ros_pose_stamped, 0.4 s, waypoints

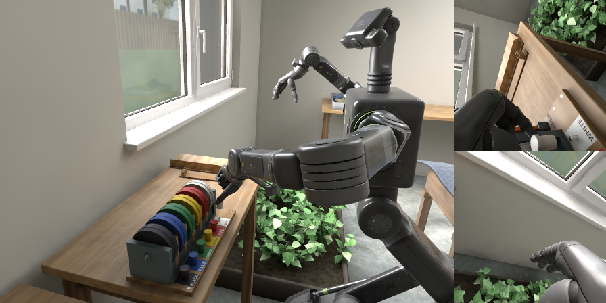R 329 -469 305, 0 0 -100, 91 -42 0, 96, tips 15 -12 123, 21 106 124, 4 106 125, -13 107 122, -28 104 102. L 438 201 97, 56 0 -83, 1 100 0, 10, tips 15 -28 125, 16 -61 126, 7 -45 63, -10 -42 56, -22 -42 51. Base. Camera 191 988 534, 26 -91 -33, -96 -28 1
right_pose: {position: {x: 0.3291, y: -0.4691, z: 0.3054}, orientation: {x: -0.842, y: -0.539, z: 0.001, w: 0.001}}
right_gripper: {position: 0.0960}
right_thumb: {thumb_x: 0.0149, thumb_y: -0.0120, thumb_z: 0.1231}
right_index: {index_x: 0.0211, index_y: 0.1056, index_z: 0.1242}
right_middle: {middle_x: 0.0040, middle_y: 0.1063, middle_z: 0.1253}
right_ring: {ring_x: -0.0125, ring_y: 0.1067, ring_z: 0.1216}
right_little: {little_x: -0.0281, little_y: 0.1044, little_z: 0.1022}
left_pose: {position: {x: 0.4375, y: 0.2010, z: 0.0966}, orientation: {x: 0.003, y: 0.956, z: -0.001, w: 0.293}}
left_gripper: {position: 0.0095}
left_thumb: {thumb_x: 0.0152, thumb_y: -0.0284, thumb_z: 0.1246}
left_index: {index_x: 0.0158, index_y: -0.0610, index_z: 0.1255}
left_middle: {middle_x: 0.0067, middle_y: -0.0448, middle_z: 0.0628}
left_ring: {ring_x: -0.0097, ring_y: -0.0420, ring_z: 0.0560}
left_little: {little_x: -0.0220, little_y: -0.0419, little_z: 0.0509}
base: {forward: 0.0000, left: 0.0000, turn_left: 0.000}

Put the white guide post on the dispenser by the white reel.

right_pose: {position: {x: 0.3299, y: -0.4698, z: 0.3048}, orientation: {x: -0.842, y: -0.539, z: 0.001, w: 0.002}}
left_pose: {position: {x: 0.4378, y: 0.2003, z: 0.0716}, orientation: {x: 0.004, y: 0.956, z: 0.001, w: 0.293}}
left_gripper: {position: 0.0000}
left_thumb: {thumb_x: 0.0163, thumb_y: -0.0436, thumb_z: 0.1206}
left_index: {index_x: 0.0184, index_y: -0.0469, index_z: 0.1206}
left_middle: {middle_x: 0.0066, middle_y: -0.0449, middle_z: 0.0627}
left_ring: {ring_x: -0.0098, ring_y: -0.0421, ring_z: 0.0559}
left_little: {little_x: -0.0217, little_y: -0.0419, little_z: 0.0507}
base: {forward: 0.0002, left: 0.0000, turn_left: 0.000}
